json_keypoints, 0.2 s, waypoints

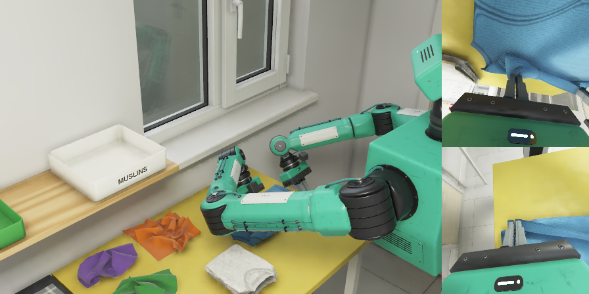R 529 -139 822, -64 -7 -76, -11 99 0, 4. L 557 75 833, -61 -5 -79, 9 -100 -1, 4. Base. Camera -435 1129 1907, 65 -58 -49, -67 -75 0
{"right": {"points": [606.4, -130.4, 913.2, 530.6, -150.6, 821.6, 528.1, -127.0, 821.5]}, "left": {"points": [629.6, 80.7, 928.3, 557.6, 62.9, 833.2, 555.4, 86.5, 833.5]}, "base": [0.0, 0.0, 0.000]}

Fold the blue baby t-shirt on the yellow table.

{"right": {"points": [606.2, -131.7, 914.2, 526.3, -152.1, 826.2, 523.8, -128.5, 826.2]}, "left": {"points": [622.1, 81.4, 935.1, 547.6, 63.1, 842.1, 545.4, 86.7, 842.2]}}
